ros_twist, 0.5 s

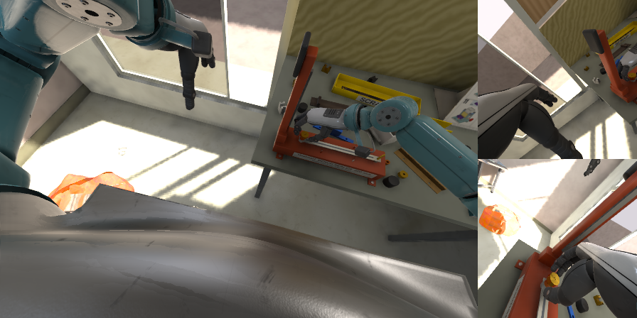R 476 -116 883, 6 14 -99, 36 92 16, 32, tips 15 23 124, 24 70 125, 6 70 126. L 387 158 1107, 0 0 -100, -100 0 0, 96, tips 15 12 123, 21 -106 124, 4 -106 125. Base. Camera 121 14 1360, 42 10 -90, 24 -97 0

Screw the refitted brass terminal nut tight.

right_twist: {linear: {x: -0.001, y: 0.001, z: 0.001}, angular: {x: -0.03, y: 0.00, z: 2.01}}
right_gripper: {position: 0.032}
right_thumb: {thumb_x: 0.000, thumb_y: 0.000, thumb_z: 0.000}
right_index: {index_x: 0.000, index_y: 0.000, index_z: 0.000}
right_middle: {middle_x: 0.000, middle_y: 0.000, middle_z: 0.000}
left_twist: {linear: {x: 0.000, y: 0.000, z: 0.000}, angular: {x: 0.00, y: 0.00, z: 0.00}}
left_gripper: {position: 0.096}
left_thumb: {thumb_x: 0.000, thumb_y: 0.000, thumb_z: 0.000}
left_index: {index_x: 0.000, index_y: 0.000, index_z: 0.000}
left_middle: {middle_x: 0.000, middle_y: 0.000, middle_z: 0.000}
cmd_vel: {linear: {x: 0.000, y: 0.000}, angular: {z: 0.000}}
